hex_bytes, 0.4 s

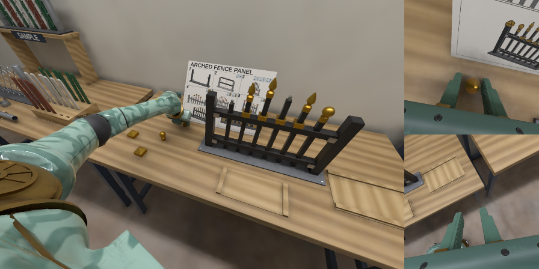R 548 156 -109, 29 86 41, 82 0 -58, 28. L -91 527 640, 17 87 47, 94 0 -34, 34. Base. Head 35 44. Camera 550, 0 69 72, 100 0 0

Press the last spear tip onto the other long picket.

800800800800800800BE282A8057AB8077FF7F9FFF800800800800800
